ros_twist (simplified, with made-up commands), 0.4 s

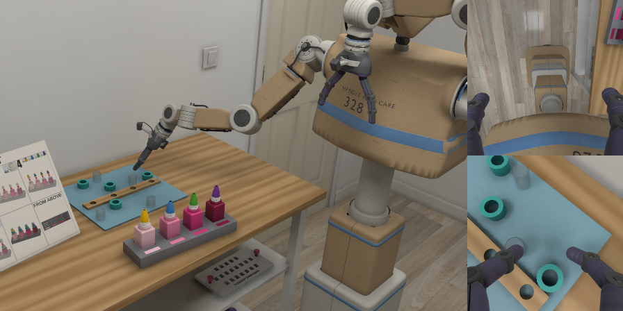R 346 -742 75, 35 -42 -84, -77 -64 0, 49, tips 0 -33 146, 0 33 147. L 281 19 510, 0 0 -100, 0 -100 0, 126, tips 0 75 146, 0 -74 147. Base. Camera 1397 675 973, -66 -61 -44, -70 71 7

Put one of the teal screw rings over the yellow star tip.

right_twist: {linear: {x: 0.003, y: 0.000, z: -0.001}, angular: {x: 0.00, y: 0.00, z: 0.00}}
right_gripper: {position: 0.049}
right_thumb: {thumb_x: 0.000, thumb_y: 0.000, thumb_z: 0.000}
right_index: {index_x: 0.000, index_y: 0.000, index_z: 0.000}
left_twist: {linear: {x: 0.004, y: 0.000, z: -0.001}, angular: {x: 0.00, y: 0.00, z: 0.00}}
left_gripper: {position: 0.126}
left_thumb: {thumb_x: 0.000, thumb_y: 0.000, thumb_z: 0.000}
left_index: {index_x: 0.000, index_y: 0.000, index_z: 0.000}
cmd_vel: {linear: {x: 0.122, y: 0.000}, angular: {z: 0.000}}
